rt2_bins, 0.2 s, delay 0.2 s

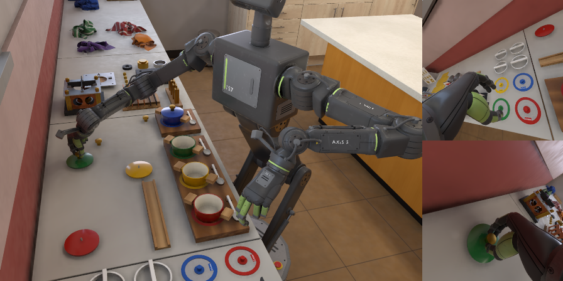R 512 -443 43, -1 1 -100, 4 -100 -1, 20, tips 15 31 124, 24 66 125, 6 66 124, -10 43 56, -22 42 51. L 386 336 230, 0 1 -100, -100 0 0, 52, tips 15 -13 124, 24 -81 126, 6 -80 125, -10 -40 66, -22 -39 60. Base. Camera 969 759 936, -58 -59 -56, -73 68 4

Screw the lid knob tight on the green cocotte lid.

0 127 128 127 126 128 128 194 126 120 130 129 134 129 128 133 129 128 128 128 128 128 128 128 128 128 128 128 128 116 128 128 128 128 128 128 128 128 128 128 128 128 128 128 128 128 128 128
